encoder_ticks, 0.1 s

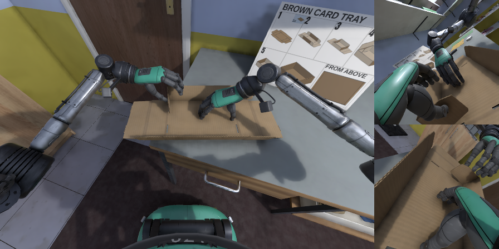R joints 55 47 -49 101 88 -71 -48, 489 -114 795, 1 3 -100, 8 100 3, 96, tips 15 -12 122, 21 106 124, 4 108 125, -13 107 121, -28 104 102. L joints 52 33 -35 82 115 -72 -72, 535 54 866, -1 -59 -81, 3 81 -59, 55, tips 15 -11 124, 21 -82 125, 4 -82 125, -13 -83 122, -28 -84 109. Torso joints 182. Base. Head 0 44. Camera 166 0 1218, 57 0 -83, 0 -100 0
2671,2579,1495,3197,3053,1241,1507,96,15,-12,122,21,106,124,4,108,125,-13,107,121,-28,104,102,2641,2425,1644,2979,3353,1224,1224,55,15,-11,124,21,-82,125,4,-82,125,-13,-83,122,-28,-84,109,182,0,0,2048,2048,2548

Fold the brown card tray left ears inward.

2661,2578,1495,3189,3059,1249,1494,89,15,-8,123,22,106,124,4,105,125,-13,106,121,-28,104,103,2650,2410,1627,2978,3345,1243,1232,55,15,-12,124,21,-82,125,4,-82,125,-13,-82,122,-28,-84,109,182,0,0,2048,2048,2548
